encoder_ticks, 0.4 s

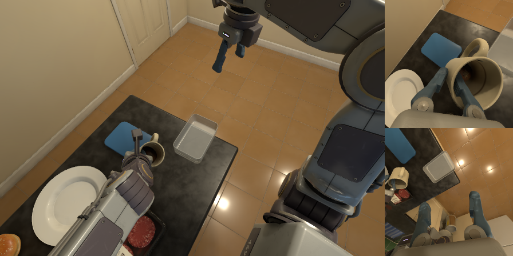R joints 170 13 -10 79 66 -80 113, 333 -397 1331, 4 3 -100, -19 -98 -3, 72. L joints 122 -11 59 89 39 9 127, 451 -114 1104, 58 -36 -73, -79 -47 -40, 4. Torso joints 747. Base. Camera 198 -54 1613, 29 -40 -87, -81 -58 0
3978,2200,1937,2952,2801,1139,3333,72,3435,1928,2718,3058,2490,2149,3493,4,747,0,0,2048

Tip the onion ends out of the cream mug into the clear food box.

3978,2201,1939,2954,2801,1140,3333,72,3436,1930,2719,3061,2490,2150,3493,0,747,26,-100,2032
